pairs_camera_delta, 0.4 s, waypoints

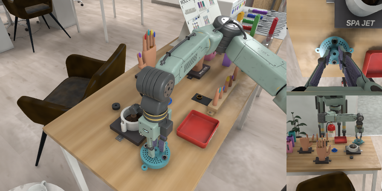R 36 162 635, 3 77 64, 61 -52 60, 23. Base. Camera 579, -3 -77 -64

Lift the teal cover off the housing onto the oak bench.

position x=+0 y=+10 z=+8 rotation rx=+0.0 ry=-0.1 rz=+0.1 grip=-22
